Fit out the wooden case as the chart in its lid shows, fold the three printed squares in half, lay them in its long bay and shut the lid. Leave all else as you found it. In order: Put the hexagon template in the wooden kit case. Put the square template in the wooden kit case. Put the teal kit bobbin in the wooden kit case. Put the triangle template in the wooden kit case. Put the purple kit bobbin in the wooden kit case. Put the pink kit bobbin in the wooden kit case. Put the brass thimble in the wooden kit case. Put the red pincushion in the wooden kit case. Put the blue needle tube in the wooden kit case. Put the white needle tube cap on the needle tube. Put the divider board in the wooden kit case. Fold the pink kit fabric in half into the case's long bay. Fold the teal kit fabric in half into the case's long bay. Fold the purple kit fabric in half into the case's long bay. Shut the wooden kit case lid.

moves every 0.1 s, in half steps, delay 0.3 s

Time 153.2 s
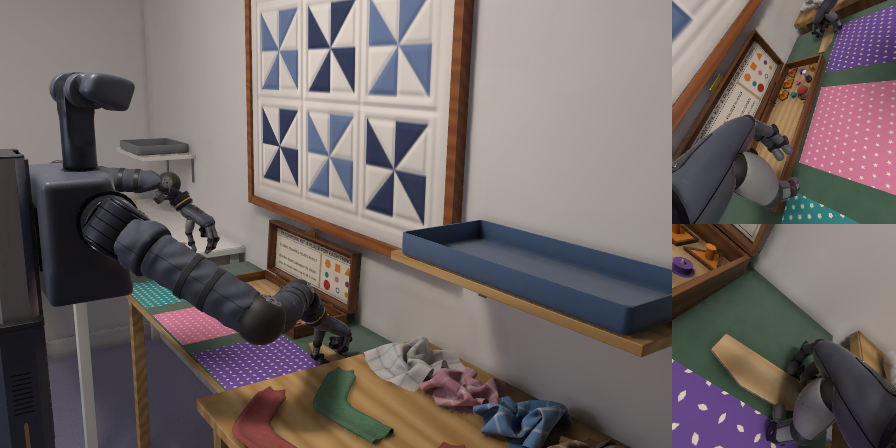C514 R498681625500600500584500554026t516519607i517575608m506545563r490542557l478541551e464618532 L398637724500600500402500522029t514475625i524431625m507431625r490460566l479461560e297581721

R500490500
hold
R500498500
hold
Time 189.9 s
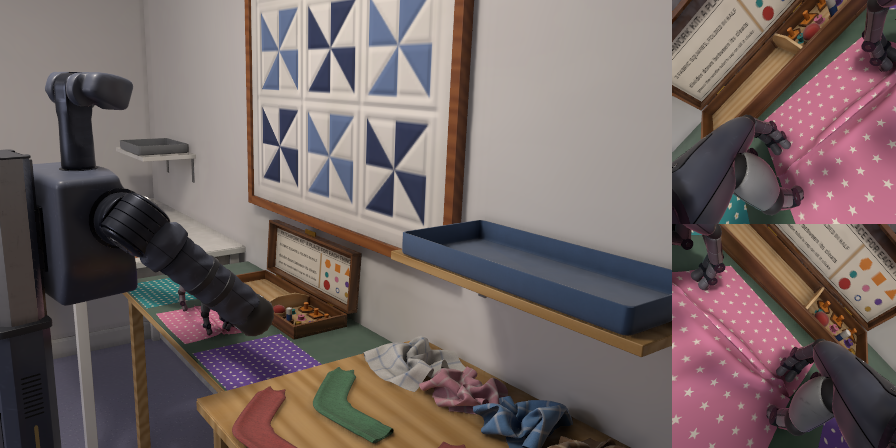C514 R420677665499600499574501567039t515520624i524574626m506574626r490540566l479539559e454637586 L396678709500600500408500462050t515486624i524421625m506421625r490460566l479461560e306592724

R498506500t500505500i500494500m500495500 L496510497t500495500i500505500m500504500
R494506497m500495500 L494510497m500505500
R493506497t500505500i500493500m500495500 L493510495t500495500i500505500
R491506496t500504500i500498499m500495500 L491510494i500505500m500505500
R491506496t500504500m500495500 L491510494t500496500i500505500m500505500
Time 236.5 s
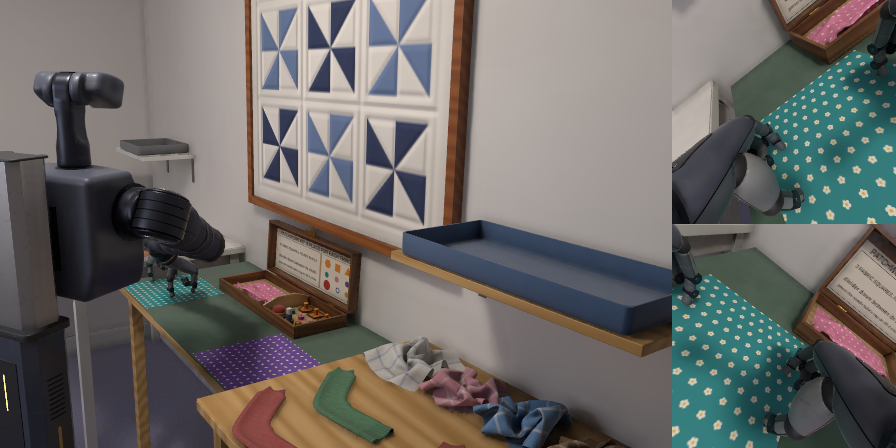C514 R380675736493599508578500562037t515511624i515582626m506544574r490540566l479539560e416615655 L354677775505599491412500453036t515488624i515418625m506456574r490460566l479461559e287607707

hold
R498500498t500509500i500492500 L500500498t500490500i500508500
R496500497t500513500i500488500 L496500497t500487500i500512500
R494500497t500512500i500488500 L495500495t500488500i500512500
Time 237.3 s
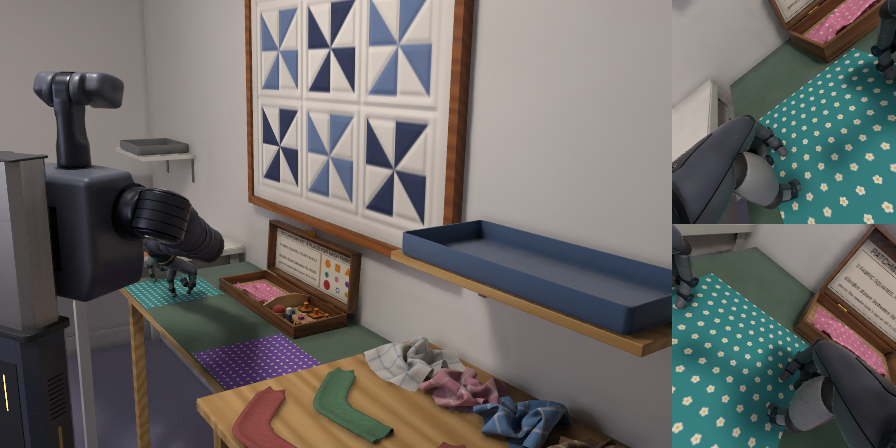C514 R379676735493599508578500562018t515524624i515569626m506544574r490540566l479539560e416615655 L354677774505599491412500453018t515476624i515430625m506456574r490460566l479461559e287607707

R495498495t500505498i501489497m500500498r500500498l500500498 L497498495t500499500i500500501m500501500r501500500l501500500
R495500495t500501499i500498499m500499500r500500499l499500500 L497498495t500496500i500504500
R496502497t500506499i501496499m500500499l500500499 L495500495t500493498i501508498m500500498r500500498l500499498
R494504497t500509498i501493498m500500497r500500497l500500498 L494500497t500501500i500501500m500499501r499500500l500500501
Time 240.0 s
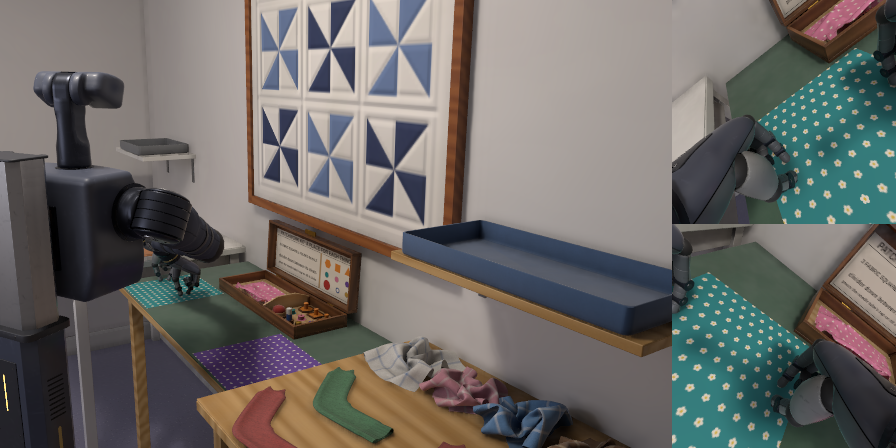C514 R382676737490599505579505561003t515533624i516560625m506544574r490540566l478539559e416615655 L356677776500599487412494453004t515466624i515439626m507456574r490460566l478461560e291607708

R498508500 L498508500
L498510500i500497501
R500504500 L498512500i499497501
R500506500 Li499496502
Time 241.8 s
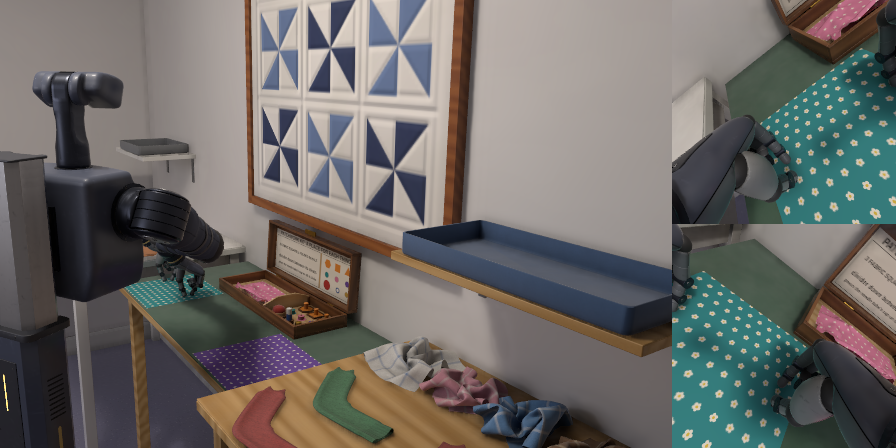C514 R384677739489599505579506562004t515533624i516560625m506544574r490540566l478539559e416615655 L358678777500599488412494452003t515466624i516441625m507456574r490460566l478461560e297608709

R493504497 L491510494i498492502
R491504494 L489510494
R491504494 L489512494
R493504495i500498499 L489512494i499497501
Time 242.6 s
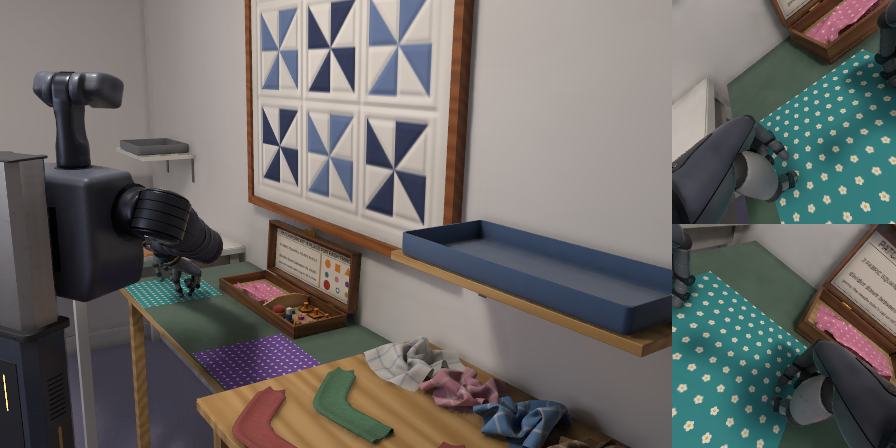C514 R382677737491599506579504562005t515533624i515562626m506544574r490540566l478539559e415616655 L356677776502599489412496452007t515466624i514433627m507456574r490460566l478461560e292608708

R494502499 Li501509498
L491514496i501510498
Li501510498
Li501509498
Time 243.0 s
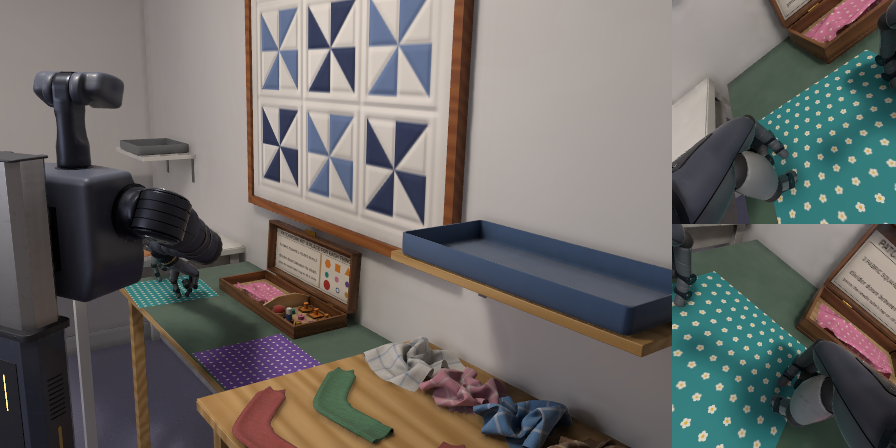C514 R380678736490599506579504561004t515533624i516561625m506544574r490540566l478539559e414616655 L355677775502599489412497452008t515466624i514431627m507456574r490460566l478461560e290608708

hold
R502502500 Li501506498
L496510497
Li500502499
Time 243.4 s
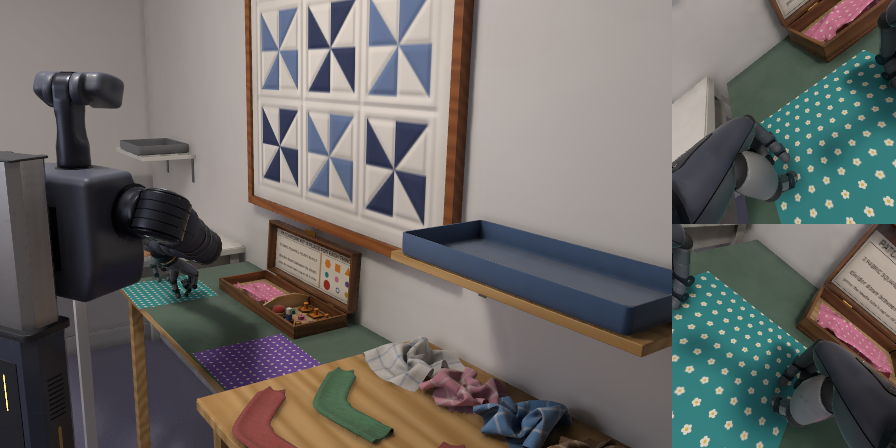C514 R380678736490599505579504561004t515533624i516560625m506544574r490540566l478539559e414616655 L355677775502599489412496452004t515466624i515439626m507456574r490460566l478461560e290608708

R500502500
Rt500497500i499503500 Lt500504500i499497500
Rt500488500i499513500 Lt500514500i499486501
R502502502t500480500i499525500 L498510500500502502500t500525500i499474501
Rt501482500i500528499 Lt500529499i499468500
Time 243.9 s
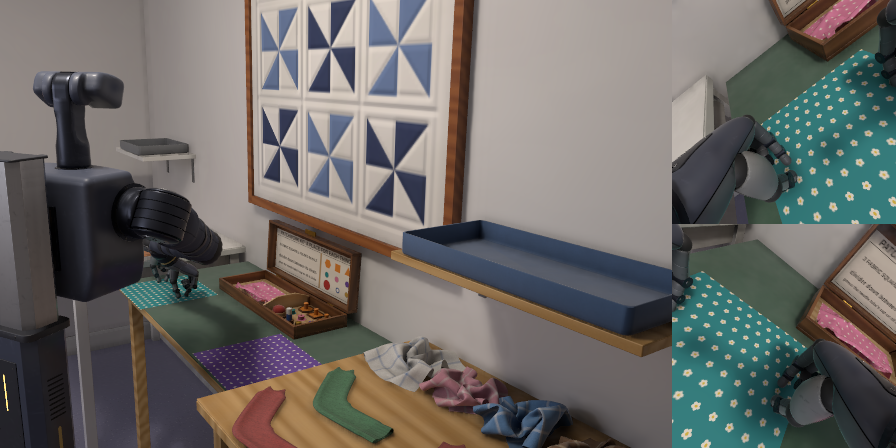C514 R380678736490599505579504562004t515533624i516560625m506544574r490540566l478539559e414616655 L354678775501599488412495452001t515466624i516443624m507456574r490460566l478461560e290608708

Ri500524499 Li499468500
R502504502500500500500t500496500i500514498 Lt500503500i499474499
Ri500501500 Lt500494501i499482499
Ri500493501 L500512498500500502500
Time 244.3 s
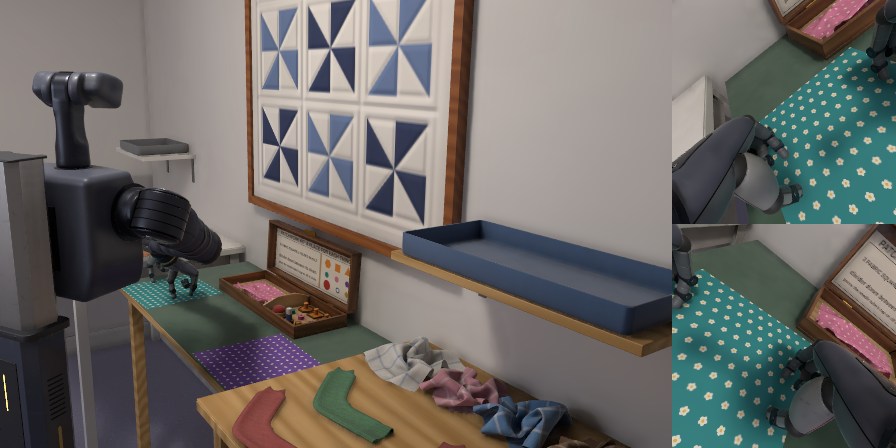C514 R380677736490599505579504562026t515519624i515576625m506544574r490540566l478539559e414616655 L354678775501599488412495453023t515483624i516433624m507456574r490460566l478461560e290608708

Ri500490502 Li499492500
R500502502500500500500i500490501 L500512498500500502500i500496501
Ri500491501 Lt500499500i500498501
R500502500500500500500i500493500 Li500500501
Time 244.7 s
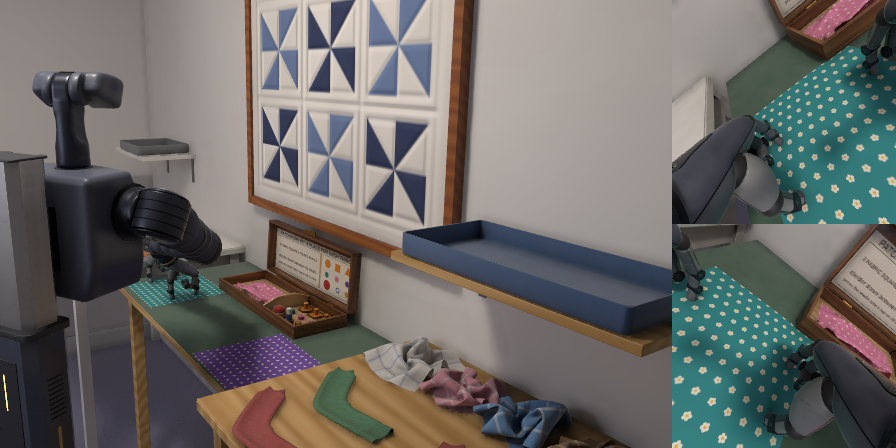C514 R380678736491599506579504562041t515512624i515591624m506544574r490540566l478539559e414616655 L354678775501599489412496453043t515490624i515409624m507456574r490460566l478461560e290608708

L500512498498500502500i500501501
R502504502500500500500 Li500503501
Li500503500
R500502500500500498500 Li500504500
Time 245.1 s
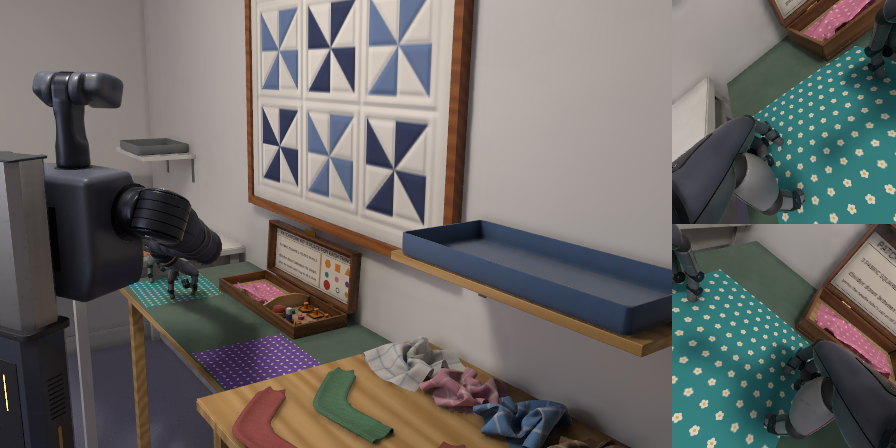C514 R380677736491599506579503562036t515512624i515581626m506544574r490540566l478539559e415616654 L354678775502599490412497453041t515489624i515409625m507456574r490460566l478461560e289608708

Ri500501500 Li500505500
R500502502 L496512497500500502500i501506501
R500502502i500501500 Li501507501
Ri500502500 L494512497i501508501
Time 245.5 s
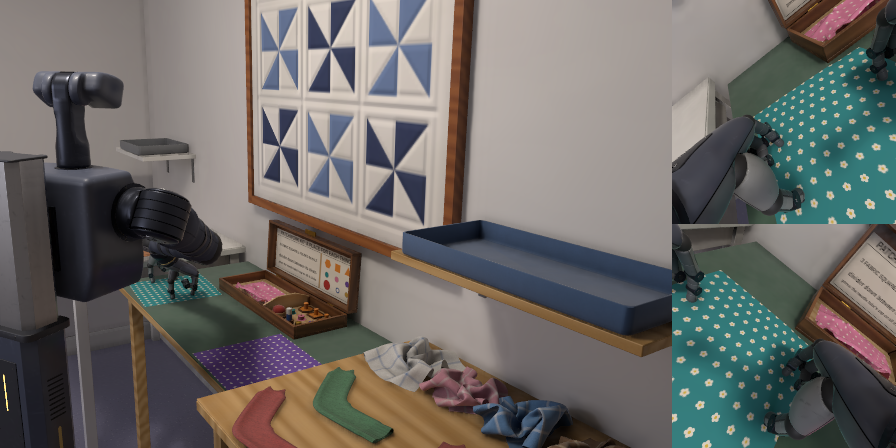C514 R380678736492599507579502562035t515512624i515579625m506544574r490540566l478539559e415617654 L355678775503599490412498453040t515488624i514411625m507456574r490460566l478461560e289608708

R500502502502500498500 Li501509500
Ri500503500 L494514497498502502500i501510500
R498502500 Li501511500
L493514497500500502500t500501500i501505500
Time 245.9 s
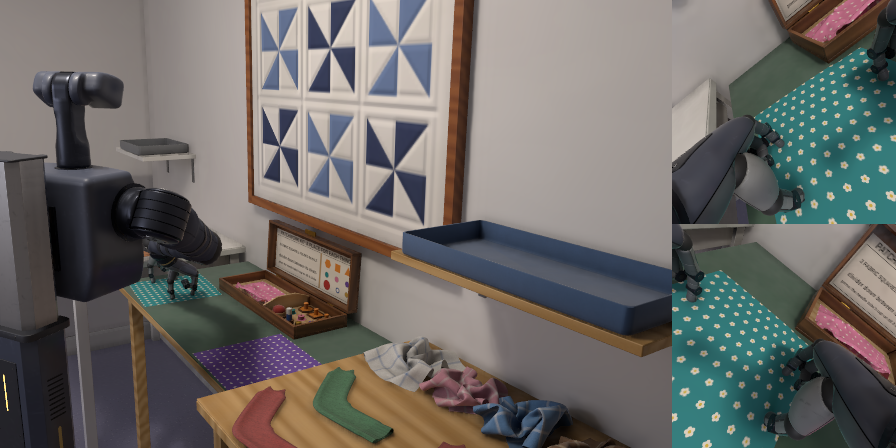C514 R380678736492599507579502562035t515512624i515580625m506544574r490540566l478539559e414617654 L355678775504599490412499452039t515488624i515413626m507456574r490460566l478461560e289608707

R500502502 Lt500495500i501507500m500500499r500500499l500500499
Ri501501501 Lt500489499i501511499m500500497r500500497l501500497
R502502502 L496514497t500485498i501515499
L498514498t500488498i500512499m500500497r500500497l501499497
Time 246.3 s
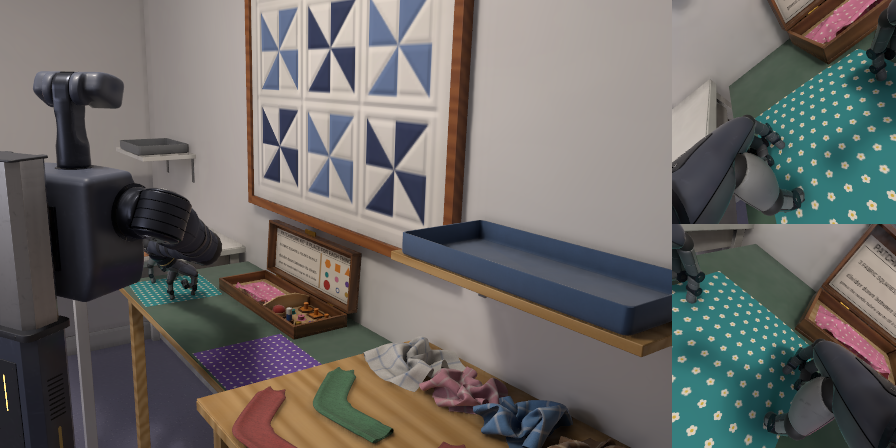C514 R380678736493599508579501562036t515512624i515582625m506544574r490540566l478539559e414617654 L355678775505599491412500453037t515488624i515416626m507456574r490460566l478461560e288609707

Lt500493499m500500497r500500497
Ri500501500 Lt499513501i499494500m500500503r500500502l500500502
Li500493501r500500502l500500503
Ri500501499 Lt500512501i500492501r500500502l500500502
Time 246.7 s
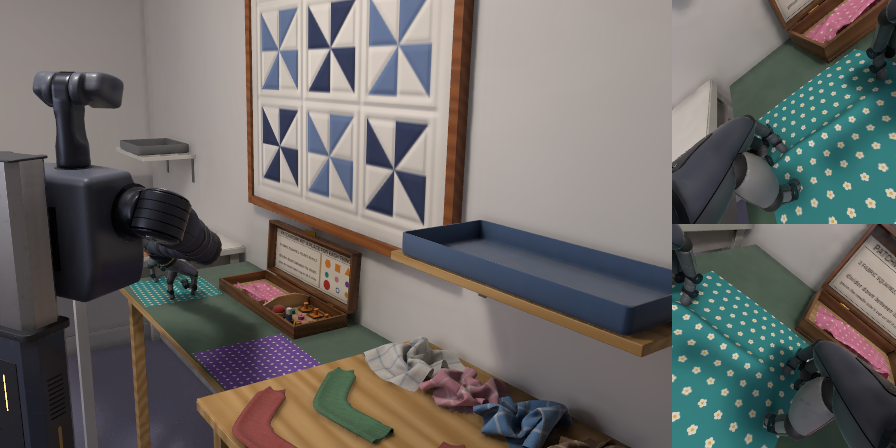C514 R380678736493599508579501562036t515512624i515582626m506544574r490540566l478539559e414617654 L355678775504600491412500453021t516475623i515423625m507456571r490460563l479460557e288609707

Lt500508501i500493501r500500502l500500501
Li499493500l500501501
Lt500502500i499493500
hold
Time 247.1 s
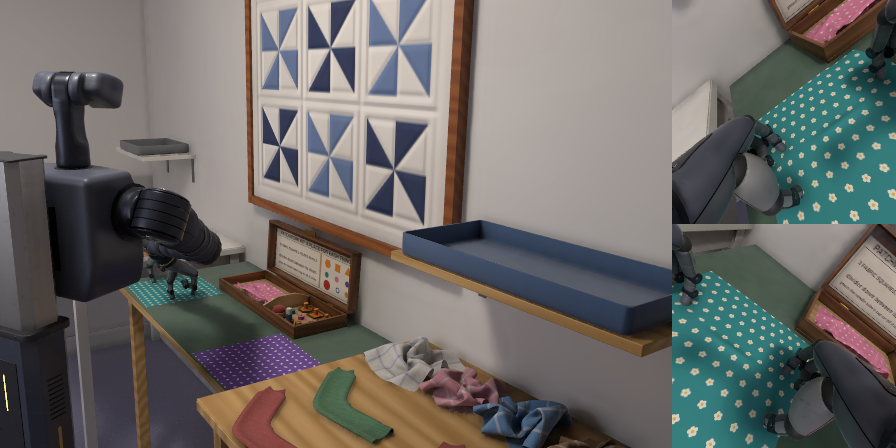C514 R380678736493599508579501562036t515512624i515582626m506544574r490540566l478539559e414617654 L354678775504600491412500453033t515486624i515421625m507456574r490460564l479460558e288609707

Ri499500500 Li499492500
hold
Li499491500
Ri500499500
L500512498
L500510498i498490500
hold
R500504500t500502500i500497500 Lt500497500i499497500
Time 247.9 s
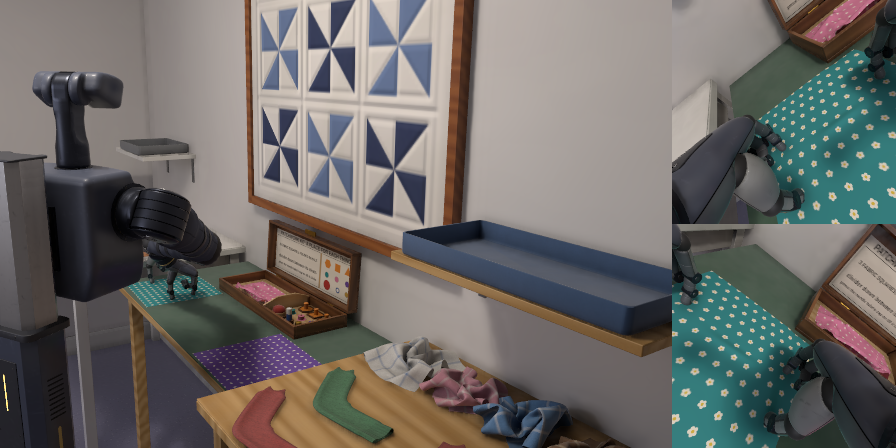C514 R380678736493599508579501562036t515512624i515582625m506544574r490540566l478539559e414617654 L354678775504600491412500453036t515489624i515420625m507456574r490460566l478461559e288609707

Rt500511500i500489500 Lt500488500i500510500
R496504497t500512500i500488500 L498510498t500488500i500511500
R496504497t500511500i500488500 L494510497t500489500i501512500
R496504497t500510500i500488500 L491512494t500491500i501500500
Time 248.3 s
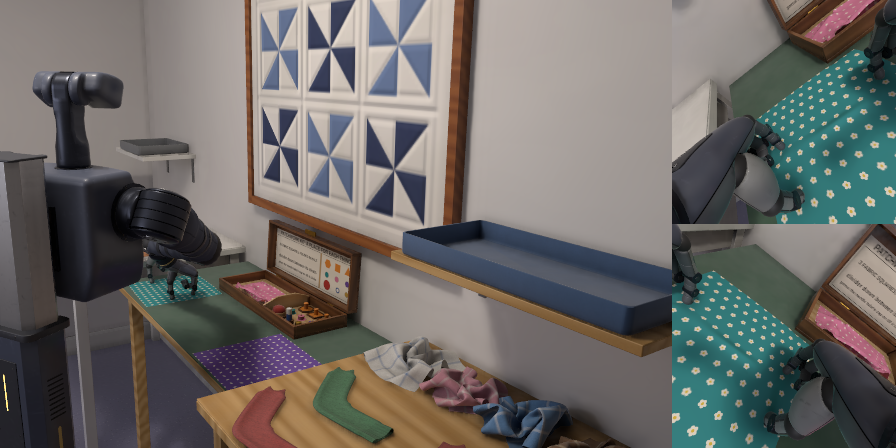C514 R380678736493599508579501562035t515512624i515581625m506544574r490540566l478539559e414617654 L354678775504600491412500453036t515488624i514418626m507456574r490460566l478461559e288609707

R494504497t500510500i501489500 L489512494t500491500
R493504497t500510500i500494500 Lt500496500i501504499
R493504497t500505500i500495500 L493510497t500499499i501512499m500500499r500500499
R494504499i500499500e500496502 L493510497t501495498i502518498m500500497r500500497l501500497
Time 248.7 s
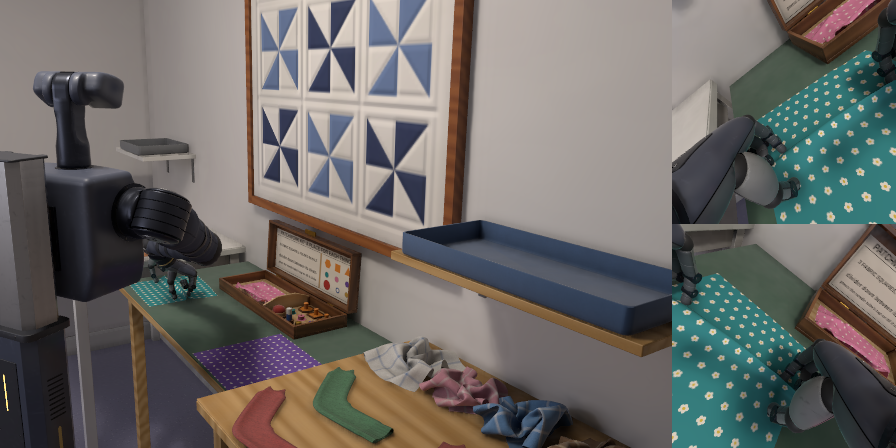C514 R380678735493599508579501561016t515525625i515567626m506544574r490540566l478539559e414617654 L354677774505600491412500453021t515474624i514421626m507456574r490460566l478461559e287609707

R496504497t501506498i501493498m500500499 L495510495t501491497i502518497
R494504497t501512496i502487496m500500497r500500497l501500498 L495510495t501490497i502515497m500500497r500500497
R494504497t502514496i503486496 L493508495t501492498i501510498m500500497r500500497l501500498
Rt501510497m500500497r500500497l501500497 Lt500495499i500506499m500500497r500500497l501499498
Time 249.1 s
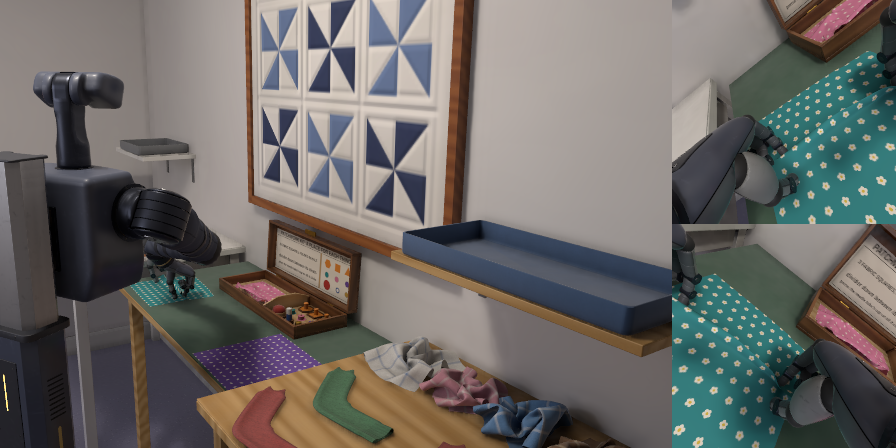C514 R378678735493599508579501562007t514531625i515562626m506544574r490540566l478539559e414617654 L353678774504600491412499453010t516469623i516431625m507456572r490460564l479461558e286609707

Rm500500497r500500497 Lt498507504i498495503m499500505r500500504l500500504
Rt500504499i500495499m500500497r500500497l500500498 Lt498507504i498495503
Rt500502500i499498500m500500497r500500497l500500498 L500500500500500500500i499496503
Rt500501500i499499500m500500497r500500497l500501498 Lt500499500i500499500m500500501
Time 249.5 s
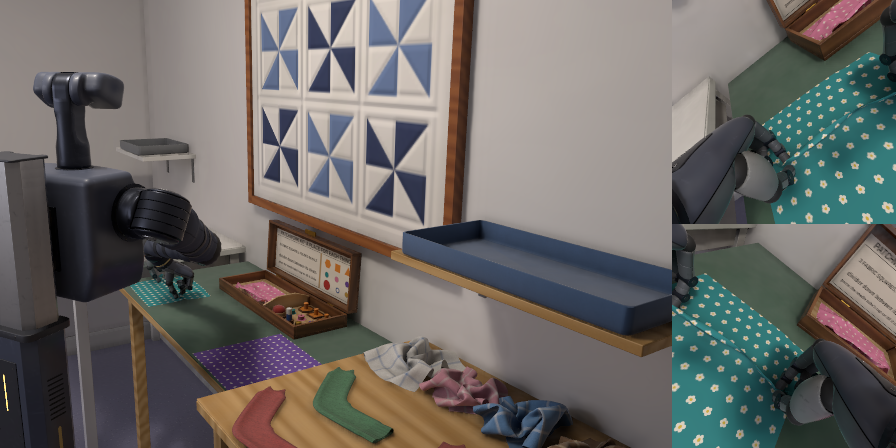C514 R377678734493599508579501562000t516539623i518553623m506544571r490540563l479539557e414617654 L353678773504599491412499453000t517460621i517443622m507456569r490460561l479461555e285609706

Rt500501500r500501498 Lt501492498i501507498m500500497r500499498l500500498
Rt500500501i500501500r500502500 Lt501491497i501507498r500500497
Rt500499501m500500502r500501501l500500501 L500504500t500494498i500504499m500500497r500500497l501500497
Ri500501501m500500503r500501502l500500502 Lt500499500i500499500m500500497r500500497l501500497
